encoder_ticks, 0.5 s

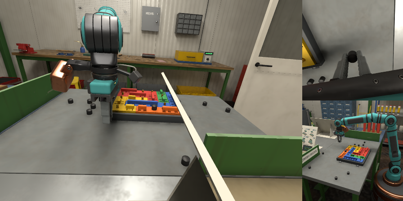R joints 10 9 91 0 80 101, 745 -122 80, 0 0 -100, 93 -37 0, 21. Camera 1130 -166 303, -83 40 -39, 40 91 7
2163,2156,3078,2047,2954,3203,21

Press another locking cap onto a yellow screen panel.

2127,2009,3246,2048,2936,3238,0
